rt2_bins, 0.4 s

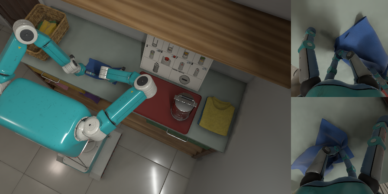R 438 -147 25, 35 2 -94, -94 -6 -35, 0, tips 0 -5 122, 95 0 109, 0 7 122, -95 0 109. L 393 62 25, 34 3 -94, 94 6 34, 0, tips 0 1 123, 75 0 122, 0 -5 127, -75 0 122. Base. Camera -44 -583 1330, 31 14 -94, 40 -92 0

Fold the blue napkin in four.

0 127 126 127 128 128 128 255 128 128 128 128 128 128 128 128 128 128 128 128 128 127 126 128 128 128 255 128 128 128 128 128 128 128 128 128 128 128 128 128 128 128
